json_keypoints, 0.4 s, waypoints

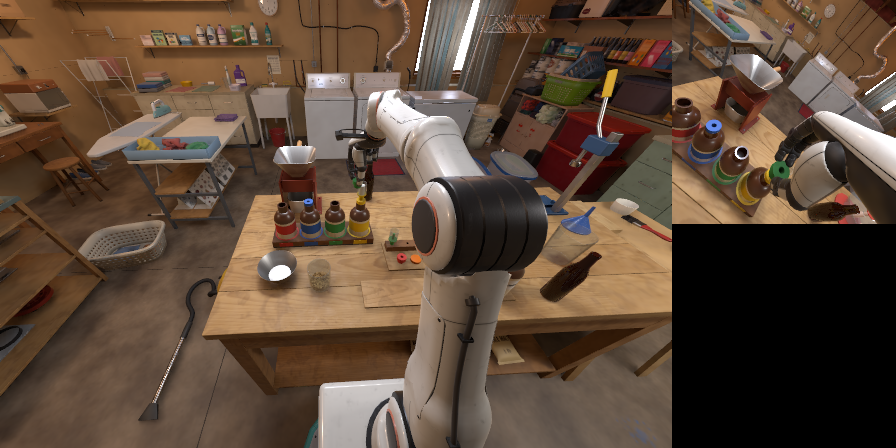R 740 36 334, 0 -1 -100, 99 13 0, 27, tips 21 43 176, 33 90 177, 8 92 177, -14 61 80, -31 59 72. Base. Camera 26 152 748, 75 -4 -66, -5 -100 0
{"arm": {"points": [739.8, 37.7, 454.2, 716.8, 33.4, 334.2, 763.2, 39.3, 334.2], "thumb": [20.6, 42.9, 176.0], "index": [33.2, 89.9, 177.1], "middle": [8.0, 92.0, 177.3], "ring": [-14.2, 61.1, 79.6], "little": [-31.0, 59.2, 72.4]}, "base": [0.0, 0.0, 0.000]}

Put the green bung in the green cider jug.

{"arm": {"points": [772.6, 105.6, 428.6, 757.8, 101.1, 308.5, 788.8, 110.5, 308.7], "thumb": [22.7, 79.9, 162.0], "index": [30.8, 73.6, 171.5], "middle": [7.7, 73.4, 169.4], "ring": [-14.4, 61.6, 79.2], "little": [-30.4, 59.1, 72.4]}}
